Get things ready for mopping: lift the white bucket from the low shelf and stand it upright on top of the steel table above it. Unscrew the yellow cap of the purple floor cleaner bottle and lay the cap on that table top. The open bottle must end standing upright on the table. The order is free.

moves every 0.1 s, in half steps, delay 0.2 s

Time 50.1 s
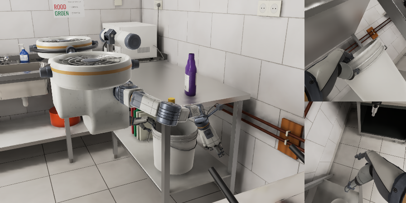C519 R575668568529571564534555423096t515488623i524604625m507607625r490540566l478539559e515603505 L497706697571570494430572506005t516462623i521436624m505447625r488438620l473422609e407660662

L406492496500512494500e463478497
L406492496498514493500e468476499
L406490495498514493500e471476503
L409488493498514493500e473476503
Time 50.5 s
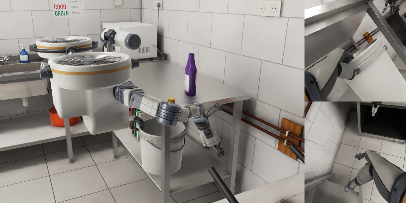C519 R575668568529571564534555423096t515488623i524604625m507607625r490540566l478539559e515603505 L474704696571570487432572514005t516462623i521436624m505447625r488438621l474422609e395653662

L415486489499516496500e476476507
L424482486499520496500e482478509
L431478480498522493500
L439476474498524493500
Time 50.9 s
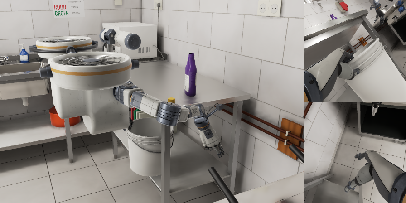C519 R575668568529571564534555423096t515488623i524604625m507607625r490540566l478539559e515603505 L457702694569570480433571521005t516462623i521436624m505447625r488438621l474422609e390648663

L447472469498528495500
L455470465498530495500
L460468463498530495500
L463468461496532494500
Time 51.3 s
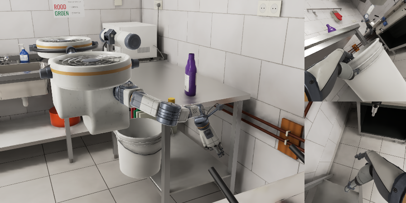C519 R575668568529571564534555423096t515488623i524604625m507607625r490540566l478539559e515603505 L444697686563570466439571535005t516462623i521436624m505447625r488438621l474422609e385642665

L465470460496532494500e487472512
L468468459496530494500e484470509
L470464458496528494500e483472500
L472462460498526495500e482474496
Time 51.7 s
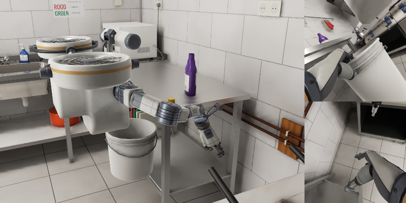C519 R575668568529571564534555423096t515488623i524604625m507607625r490540566l478539559e515603505 L436692678554570454448571547005t516462623i521436624m505447625r488438621l474422609e382637666

L474460465496522494500e484474497
L478462471495518496500i499514496m499508496r500503499e487476495
L483464477495512496500e488482492
L486470485495508496500e492494487
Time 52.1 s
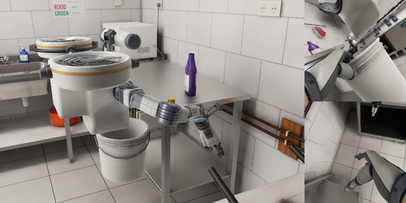C519 R575668568529571564534555423096t515488623i524604625m507607625r490540566l478539559e515603505 L430683669544571444458571557005t516462623i521436624m505447625r488438621l474422609e377629665

L491474490m500506497l500502500e495504483
L496480494e498506487
L497488497e500506494
Le502506501
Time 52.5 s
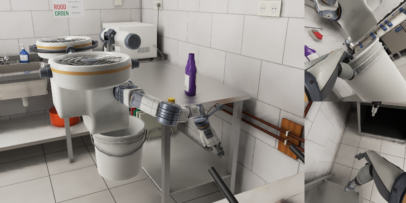C519 R575668568529571564534555423096t515488623i524604625m507607625r490540566l478539559e515603505 L427678666542571443461571559005t516462623i521436624m503448625r488438621l473422609e375627663

L500498500
hold
R500498500 L500496500492500497500
R500494500e500494500 L500490500e503498503
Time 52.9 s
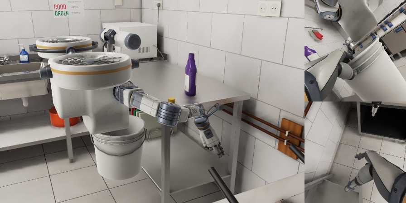C519 R575668568529571564534555423096t515488623i524604625m507607625r490540566l478539559e515603505 L427678666542570443461571558005t516462623i521435624m503448625r488438621l473422609e375627661

R500486500e500484500 L500482500e502488501
R500476500e500474500 L500472500e502478501
R500466500e500466500 L500464500e502468501
R500458500e498460499 L500456500492500497500e500462500
